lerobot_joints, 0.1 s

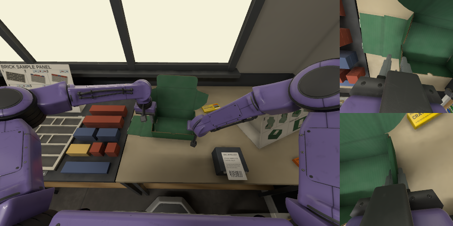R joints 127 11 29 115 -110 -44 133, 530 -126 835, 56 -4 -83, -6 -100 0, 13. L joints 110 34 63 98 -52 -85 79, 517 127 905, 4 0 -100, -8 -100 0, 28. Torso joints 712. Base. Head 2 50. Camera 127 3 1424, 65 2 -76, 3 -100 0
{"right_j1.pos": 127.0, "right_j2.pos": 11.2, "right_j3.pos": 28.5, "right_j4.pos": 115.1, "right_j5.pos": -110.4, "right_j6.pos": -43.7, "right_j7.pos": 132.6, "right_grip.pos": 13, "left_j1.pos": 110.3, "left_j2.pos": 33.9, "left_j3.pos": 63.0, "left_j4.pos": 98.3, "left_j5.pos": -52.2, "left_j6.pos": -85.1, "left_j7.pos": 78.7, "left_grip.pos": 30, "t1.pos": 712.4, "forward.pos": 0.0, "left.pos": 0.0, "turn_left.pos": 0.0, "pan.pos": 1.7, "tilt.pos": 49.7}

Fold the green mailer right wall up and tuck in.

{"right_j1.pos": 127.2, "right_j2.pos": 15.6, "right_j3.pos": 24.4, "right_j4.pos": 111.9, "right_j5.pos": -112.9, "right_j6.pos": -37.6, "right_j7.pos": 124.5, "right_grip.pos": 0, "left_j1.pos": 110.4, "left_j2.pos": 33.8, "left_j3.pos": 63.0, "left_j4.pos": 98.2, "left_j5.pos": -52.0, "left_j6.pos": -85.2, "left_j7.pos": 78.8, "left_grip.pos": 30, "t1.pos": 712.5, "forward.pos": 0.0, "left.pos": 0.0, "turn_left.pos": 0.0, "pan.pos": 1.7, "tilt.pos": 49.7}
